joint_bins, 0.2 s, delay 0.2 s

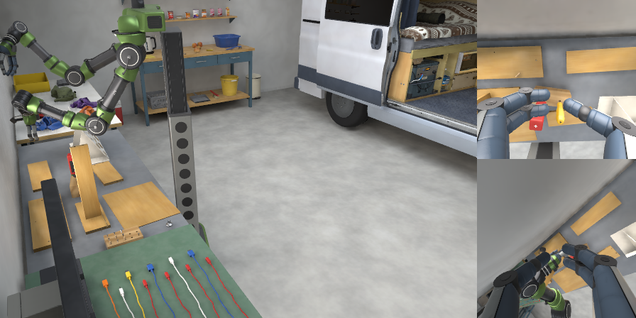R joints 0 56 87 57 -100 145, 709 -83 622, 14 35 -93, -34 -87 -37, 18, tips 0 -18 146, 12 17 147, -12 17 147. L joints -8 26 92 39 -101 120, 610 79 314, 0 -1 -100, 16 -99 1, 18, tips 0 18 130, 12 -17 131, -12 -17 131. Torso joints 750. Base. Camera 8 2042 1045, -20 -88 -43, -97 22 -1

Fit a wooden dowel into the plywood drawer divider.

128 128 128 128 128 128 36 128 128 128 128 128 128 128 128 128 139 115 121 128 132 102 36 128 128 128 128 128 128 128 128 128 128 128 128 128
